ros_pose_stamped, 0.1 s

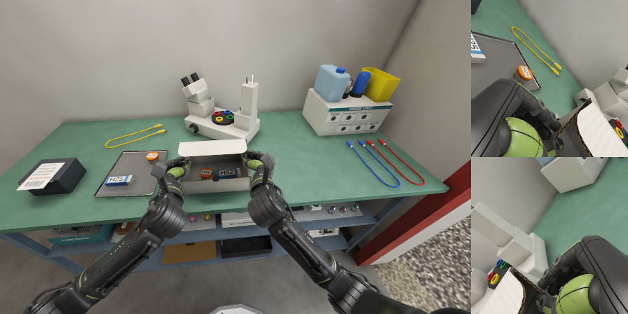R 525 -89 133, 84 51 -20, 49 -86 -14, 4, tips 15 35 124, 21 53 125, 4 54 125, -13 58 121, -27 57 109. L 526 112 122, 84 -49 -23, -47 -87 12, 4, tips 14 -34 125, 21 -55 126, 4 -52 124, -12 -58 121, -27 -51 109. Base. Camera 103 -8 515, 73 -8 -67, -10 -99 0
right_pose: {position: {x: 0.5247, y: -0.0887, z: 0.1330}, orientation: {x: -0.758, y: -0.155, z: -0.597, w: 0.213}}
right_gripper: {position: 0.0035}
right_thumb: {thumb_x: 0.0149, thumb_y: 0.0351, thumb_z: 0.1241}
right_index: {index_x: 0.0207, index_y: 0.0534, index_z: 0.1251}
right_middle: {middle_x: 0.0041, middle_y: 0.0539, middle_z: 0.1248}
right_ring: {ring_x: -0.0125, ring_y: 0.0584, ring_z: 0.1207}
right_little: {little_x: -0.0271, little_y: 0.0574, little_z: 0.1094}
left_pose: {position: {x: 0.5257, y: 0.1121, z: 0.1223}, orientation: {x: 0.767, y: -0.156, z: 0.589, w: 0.200}}
left_gripper: {position: 0.0045}
left_thumb: {thumb_x: 0.0142, thumb_y: -0.0339, thumb_z: 0.1245}
left_index: {index_x: 0.0206, index_y: -0.0548, index_z: 0.1263}
left_middle: {middle_x: 0.0036, middle_y: -0.0520, middle_z: 0.1243}
left_ring: {ring_x: -0.0121, ring_y: -0.0575, ring_z: 0.1208}
left_little: {little_x: -0.0271, little_y: -0.0514, little_z: 0.1089}
base: {forward: 0.0000, left: 0.0000, turn_left: 0.000}

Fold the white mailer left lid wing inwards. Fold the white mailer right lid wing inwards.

right_pose: {position: {x: 0.5190, y: -0.0906, z: 0.1179}, orientation: {x: -0.768, y: -0.157, z: -0.579, w: 0.224}}
right_gripper: {position: 0.0000}
right_thumb: {thumb_x: 0.0161, thumb_y: 0.0440, thumb_z: 0.1212}
right_index: {index_x: 0.0201, index_y: 0.0485, index_z: 0.1233}
right_middle: {middle_x: 0.0041, middle_y: 0.0481, middle_z: 0.1230}
right_ring: {ring_x: -0.0125, ring_y: 0.0582, ring_z: 0.1207}
right_little: {little_x: -0.0271, little_y: 0.0564, little_z: 0.1094}
left_pose: {position: {x: 0.5194, y: 0.1131, z: 0.1092}, orientation: {x: 0.776, y: -0.162, z: 0.572, w: 0.211}}
left_gripper: {position: 0.0000}
left_thumb: {thumb_x: 0.0161, thumb_y: -0.0438, thumb_z: 0.1210}
left_index: {index_x: 0.0206, index_y: -0.0450, index_z: 0.1223}
left_middle: {middle_x: 0.0046, middle_y: -0.0492, middle_z: 0.1224}
left_ring: {ring_x: -0.0121, ring_y: -0.0576, ring_z: 0.1207}
left_little: {little_x: -0.0267, little_y: -0.0509, little_z: 0.1087}
